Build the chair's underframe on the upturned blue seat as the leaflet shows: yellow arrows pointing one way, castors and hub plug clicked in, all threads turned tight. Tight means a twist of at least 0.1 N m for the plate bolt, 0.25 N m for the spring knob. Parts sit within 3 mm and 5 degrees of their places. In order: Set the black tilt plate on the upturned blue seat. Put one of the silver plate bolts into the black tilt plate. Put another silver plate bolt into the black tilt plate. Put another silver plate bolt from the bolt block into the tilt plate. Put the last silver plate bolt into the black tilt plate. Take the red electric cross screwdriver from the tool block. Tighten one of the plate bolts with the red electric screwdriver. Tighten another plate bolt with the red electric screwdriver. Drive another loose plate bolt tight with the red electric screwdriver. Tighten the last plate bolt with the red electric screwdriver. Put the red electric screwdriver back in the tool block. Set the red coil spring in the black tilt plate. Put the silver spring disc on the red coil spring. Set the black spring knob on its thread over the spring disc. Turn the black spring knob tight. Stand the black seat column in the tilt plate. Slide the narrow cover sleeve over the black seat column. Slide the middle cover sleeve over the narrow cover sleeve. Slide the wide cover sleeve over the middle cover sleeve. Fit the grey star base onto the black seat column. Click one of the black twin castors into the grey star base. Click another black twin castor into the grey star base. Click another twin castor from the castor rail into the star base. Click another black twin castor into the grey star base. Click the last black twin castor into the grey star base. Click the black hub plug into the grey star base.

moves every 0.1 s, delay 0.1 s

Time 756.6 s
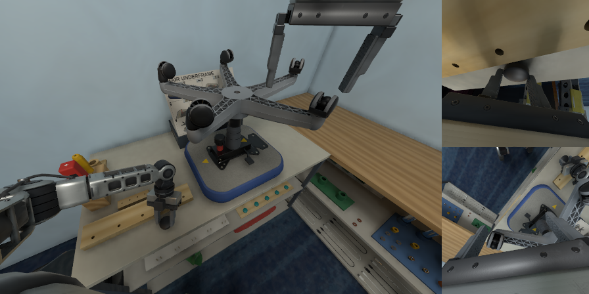C544 R534523309500600500402500517110e588481264 L445647297493587451599500486045e399570280 E510544

L500500500500500500490
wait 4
L500486500
L499470501500499499500
L497455504500498499500
L493446507499496500500
L490442511499494500500
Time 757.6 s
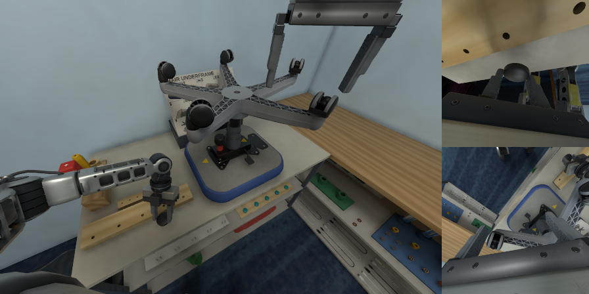C544 R534523309500600500402500517110e588481264 L444636297494587451599499487045e395566280 E510544

L489443514499493500500
L488444517499491500500
L488445520499489500500e490474503
L489446522500487500500e492470506
L491446524500485501500e495469508
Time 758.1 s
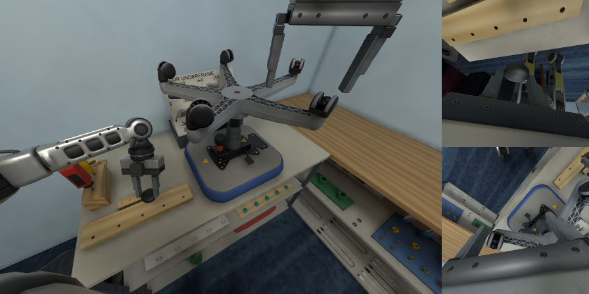C544 R534523309500600500402500517110e588481264 L438606305502587450600499502045e388553281 E510544

L493447526499484500500e498470509
L496448528499483500500e501470510
L500449530500481500500e503471510
L503449531500479500500e507472513
L508450533500477500500e510473514
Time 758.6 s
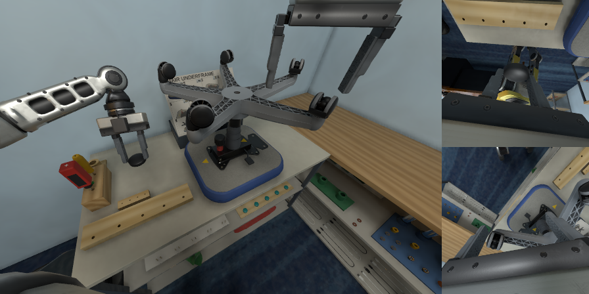C544 R534523309500600500402500517110e588481264 L435577320517586452595500533045e387537286 E510544

Re500500500 L512451534500476500500e514476516
L518453535500475501500e518480517
L523455535500473501500e521482518
L529458535501471500500e521482516
L532461535501470500500e523482516
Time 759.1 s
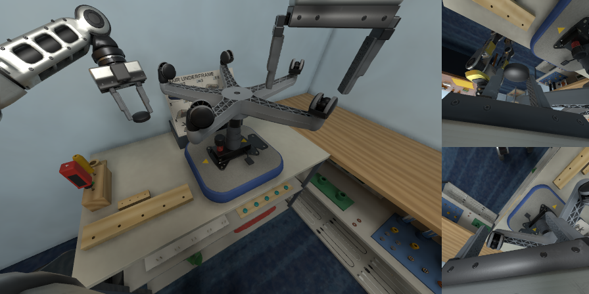C544 R534523309500600500402500518110e588481264 L443551338536586464570500571045e396525294 E510544

L536465534500469500500e523482513
L539470532500469500500e523482512
L541474530500469500500
L542478528501468500500
L542483526501468500500
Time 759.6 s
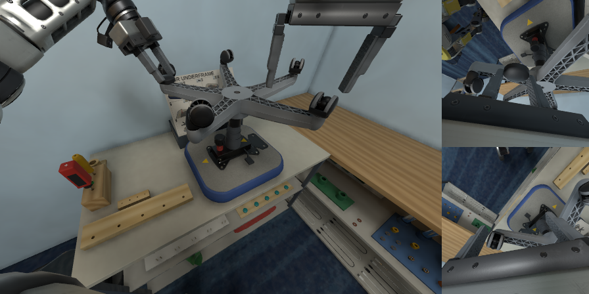C544 R534523309500600500402500517110e588481264 L463533356549587489521500598045e408515302 E510544

L542486525500469500500
L541489523500469499500
L541493521500468500500
L540497519500468500500
L539500517500468500500
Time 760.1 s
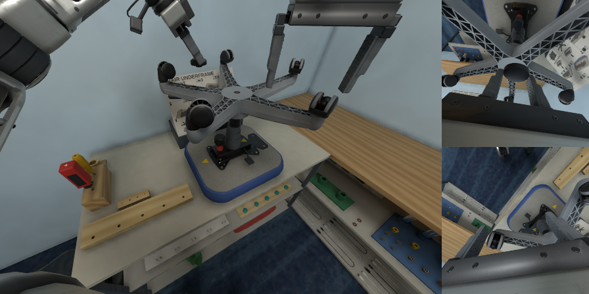C544 R534523309500600500402500517110e588481264 L483526368547587516469500595045e421508306 E510544

L537504516501468500500
L536508514501469500500
L533514512500469499500
L528519510500470499500e535496501
L520522507500473500500
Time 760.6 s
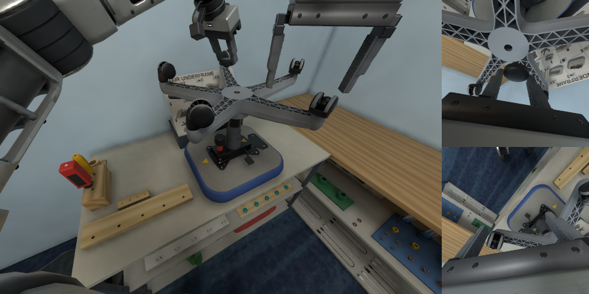C544 R534523309500600500402500517110e588481264 L505529377528587541418500557045e439505308 E510544

L513521505500476500500
L507520503500480500500
L503517501500485500500
L500512500500490500500
L500507500500494500500
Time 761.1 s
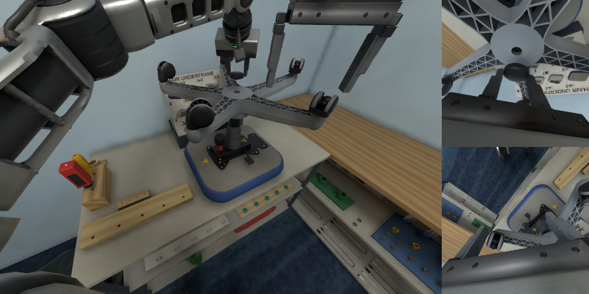C544 R534523309500600500402500517110e588481263 L512540380509587549402500520045e451506308 E510544

L500503500
hold
hold
hold
L500501500
L501503500
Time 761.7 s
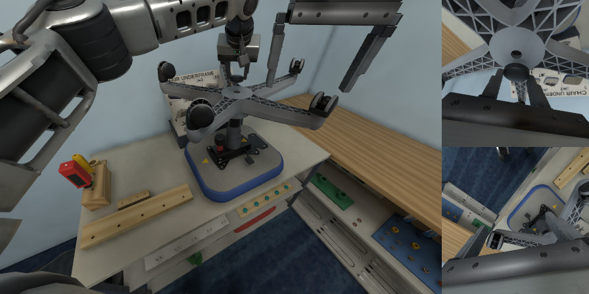C544 R534523309500600500402500517110e588481264 L512542380507587550401500514045e452506308 E510544

L501505499
L501506499
L500506499
L501506499
L501506500500500499500
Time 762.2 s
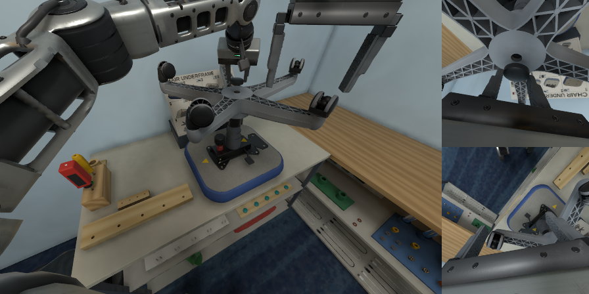C544 R534523309500600500402500517110e588481263 L512544379507587550401500514045e451507309 E510544

L501506500
L501506499
L501505499
L501505500
L501506500
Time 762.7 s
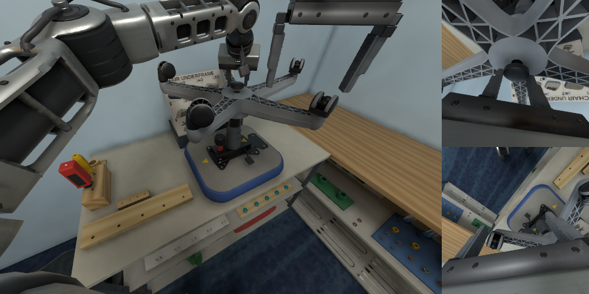C544 R534523309500600500402500517110e588481263 L513547379508587550401501514045e451509309 E510544

L501506499
L500506499
L500506500
L500506500
L500507500499500500500
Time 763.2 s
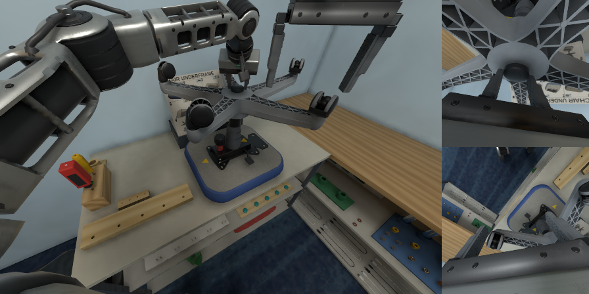C544 R534523309500600500402500517110e588481264 L513550379508586550401501514045e450510309 E510544

L500509500
L500511500
L500513500
L500515500
L500518500e501503501
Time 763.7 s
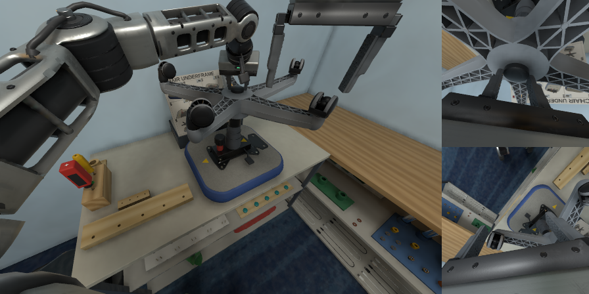C543 R534523309500600500402500517110e588481264 L513550379508586551401501514045e450511310 E510544

L500520500
L500521501
L500524501
L499525500
hold
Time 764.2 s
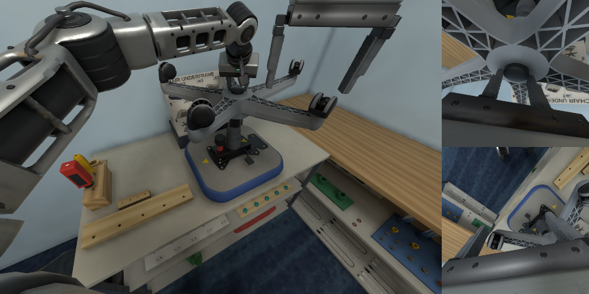C543 R534523309500600500402500517110e589481265 L513551380509585552401502514045e449511311 E510544

hold
L500521500
hold
L500519501496500502516
L499514501
L499505496
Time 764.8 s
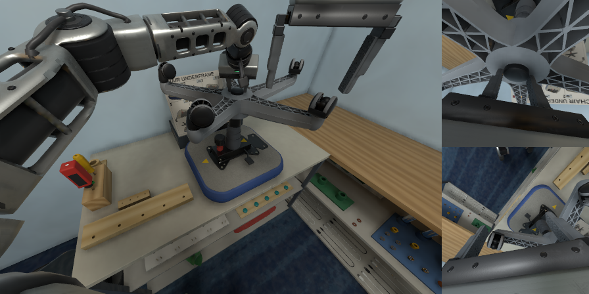C543 R534523309500600500402500517110e589481264 L513552379508585552401501514046e449511310 E510544

L497489488
L496471486499499501500
L498456491
L500458497
L501468500
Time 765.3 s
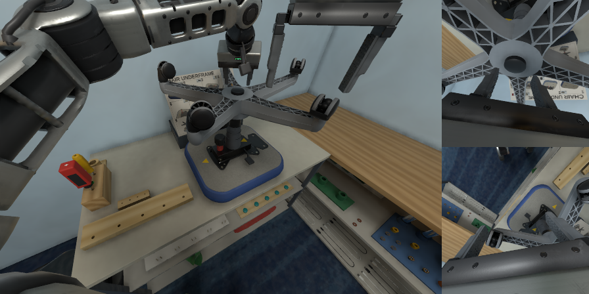C544 R534523309500600500402500517110e588481264 L512542374507587550401500514062e448506308 E510544

L501481500
L500491500
Le501496498
hold
hold
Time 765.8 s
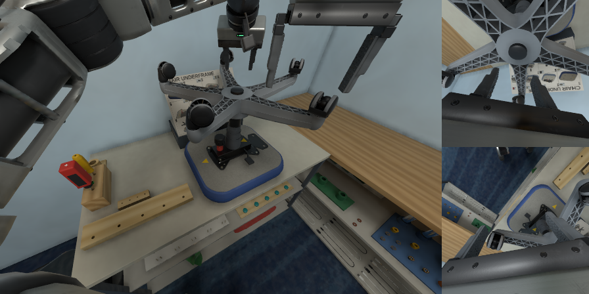C544 R534523309500600500402500517110e588481264 L512532374507587549401500514062e451501307 E510544

L500501500
hold
hold
L500501501
hold
hold
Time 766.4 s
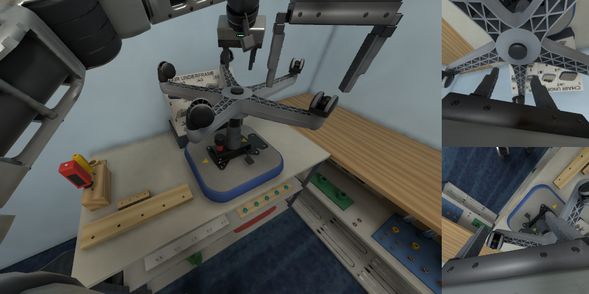C544 R534523309500600500402500517110e588481264 L512532374507587549401500514062e451501306 E510544

hold
hold
hold
hold
hold
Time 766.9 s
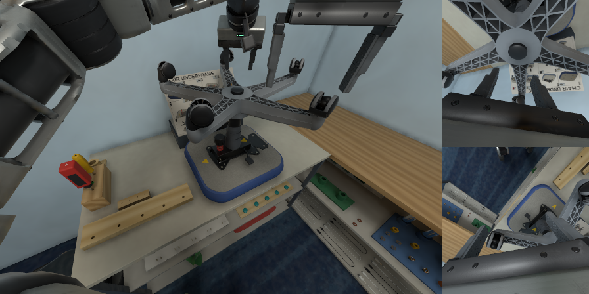C544 R534523309500600500402500517110e588481264 L512533374507587549401500514062e451501306 E510544

hold
hold
hold
hold
hold
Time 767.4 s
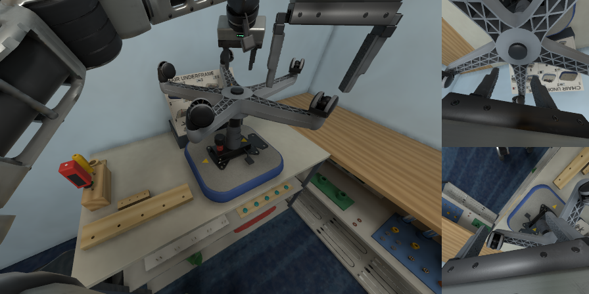C544 R534523309500600500402500517110e588481264 L512533374507587549401500514062e451501306 E510544

done
